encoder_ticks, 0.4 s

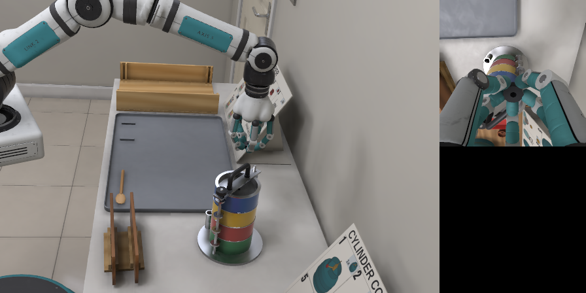R joints 30 43 65 0 72 50, 639 -333 270, -1 0 -100, 18 -98 0, 22, tips 0 -18 146, 18 -6 146, 11 16 146, -12 15 146, -17 -5 145. Torso joints 697. Base. Camera -69 -1286 997, 46 71 -53, 87 -49 9
2389,2542,2788,2047,2864,2614,22,0,-18,146,18,-6,146,11,16,146,-12,15,146,-17,-5,145,697,0,0,2048

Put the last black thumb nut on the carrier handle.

2418,2603,2696,2047,2896,2654,7,0,-9,141,6,0,139,3,5,139,-1,5,138,-6,-3,139,697,0,0,2048
